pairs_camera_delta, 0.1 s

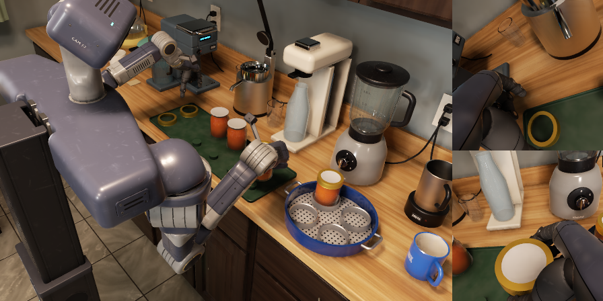R 107 12 1162, -32 18 93, 90 -23 36, 64, tips 15 6 124, 21 83 125, 3 86 125, -13 83 122, -27 82 109. L -132 -234 1497, -2 81 59, -57 47 -67, 61, tips 15 5 125, 15 -98 126, 6 -43 74, -10 -40 66, -21 -39 59. Base. Camera 841, 2 -80 -60

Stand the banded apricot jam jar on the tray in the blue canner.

R: position x=+37 y=+19 z=-33 rotation rx=-0.1 ry=+0.3 rz=+0.3 grip=-15 thumb thumb_x=+1 thumb_y=+33 thumb_z=-5 index index_x=-1 index_y=-18 index_z=-2 middle middle_x=+1 middle_y=-12 middle_z=-2 ring ring_x=+1 ring_y=-6 ring_z=-1 | L: position x=-12 y=+1 z=+41 rotation rx=+0.7 ry=-7.1 rz=-4.9 grip=-1 thumb thumb_x=+0 thumb_y=+0 thumb_z=+0 index index_x=+0 index_y=+0 index_z=+0 middle middle_x=+0 middle_y=-1 middle_z=+0 ring ring_x=+0 ring_y=+0 ring_z=+0 little little_x=+0 little_y=+0 little_z=+0 | base forward=+0 left=+0 turn_left=+0.0
